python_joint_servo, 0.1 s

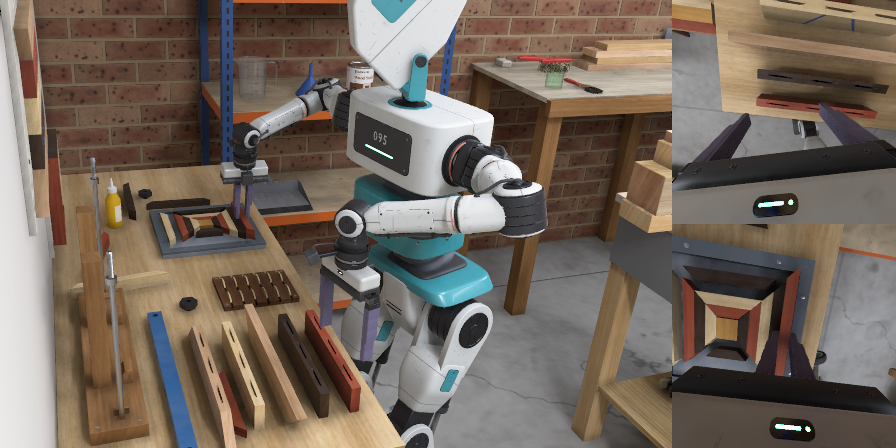R joints 103 118 -123 122 -116 79 115, 205 -544 51, -4 -16 -99, -97 26 0, 19. L joints 108 56 -117 117 -87 75 -121, 400 250 138, 0 0 -100, 0 -100 0, 128. Torso joints 362. Base. Camera 1167 1234 957, -54 -73 -42, -82 57 6
right.servo_j([1.800, 2.058, -2.141, 2.125, -2.016, 1.385, 2.000])
right.gripper.move(0.019)
left.servo_j([1.879, 0.974, -2.042, 2.050, -1.514, 1.302, -2.112])
left.gripper.move(0.128)
torso.move(0.362)
base.move(0.000, 0.000, 0.000)

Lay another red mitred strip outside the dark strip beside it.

right.servo_j([1.795, 2.057, -2.151, 2.139, -2.037, 1.379, 2.022])
right.gripper.move(0.000)
